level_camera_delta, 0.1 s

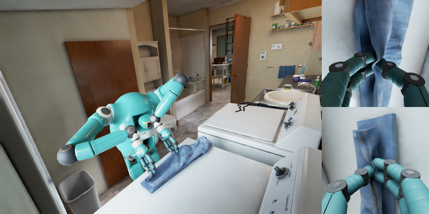R -104 556 602, 45 76 -46, -53 64 55, 0, tips 0 -8 147, 12 4 148, -12 4 148. L 28 555 746, 47 74 -48, 50 -67 -54, 0, tips 0 8 147, 12 -4 147, -12 -5 148. Base. Camera 598, -4 34 94, 99 11 0

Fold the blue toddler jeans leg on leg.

R500499500500500500501t500510494i500494496m500493495 L500500501t500490494i500505496m500508495
